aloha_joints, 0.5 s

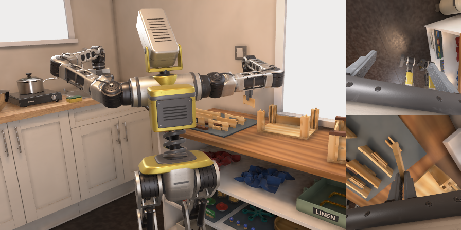R joints 122 89 -110 90 -89 101 0, 357 -534 153, 1 0 -100, 2 -100 0, 6. L joints 125 49 -110 88 -67 98 -143, 463 275 251, 0 0 -100, 0 -100 0, 110. Torso joints 343. Base. Camera -1210 226 509, 95 -19 -25, -21 -98 -6
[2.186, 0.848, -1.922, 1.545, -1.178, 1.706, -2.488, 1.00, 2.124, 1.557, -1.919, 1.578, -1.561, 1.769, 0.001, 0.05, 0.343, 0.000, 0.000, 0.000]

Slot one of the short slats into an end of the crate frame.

[2.186, 0.848, -1.922, 1.545, -1.178, 1.706, -2.488, 1.00, 2.163, 1.681, -1.816, 1.633, -1.615, 1.913, 0.292, 0.00, 0.343, 0.000, 0.000, 0.000]
